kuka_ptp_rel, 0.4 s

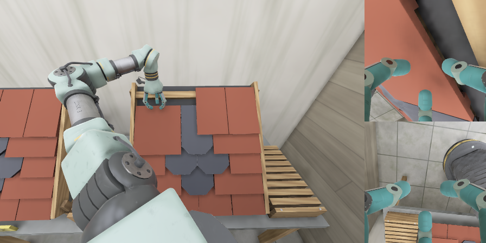R joints 15 123 -10 110 -90 104 34, 300 -495 1283, 0 0 -100, -56 83 0, 41, tips 0 -29 147, 25 14 147, -25 14 147. L joints 41 104 -35 93 -121 114 13, 298 645 1190, 4 6 -100, 55 83 7, 43, tips 0 31 146, 25 -14 146, -25 -14 147. Torso joints 500. Base. Head 56 38. Camera 73 73 1548, 45 65 -62, 82 -57 0

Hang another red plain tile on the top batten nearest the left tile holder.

R: PTP_REL {A1 -0.13, A2 0.04, A3 0.16, A4 0.01, A5 0.04, A6 0.01, A7 0.08}
R: GRIP(40.9)
L: PTP_REL {A1 11.87, A2 9.79, A3 -15.23, A4 8.35, A5 6.68, A6 -5.70, A7 0.76}
L: GRIP(41.3)
L: SET_thumb({thumb_x 0.0, thumb_y -1.7, thumb_z 0.2})
